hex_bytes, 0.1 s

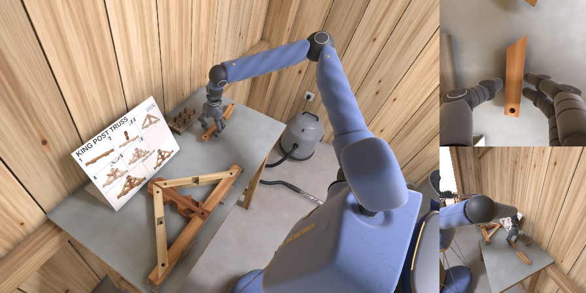R 49 985 990, 0 100 0, 86 0 -51, 37, tips 0 -30 177, 15 29 178, -15 29 178. Base. Camera 1024, 7 74 66, 100 -10 0

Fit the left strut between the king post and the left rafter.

8027FE807800800800D0E80082D8008007D78008007DF800800800800
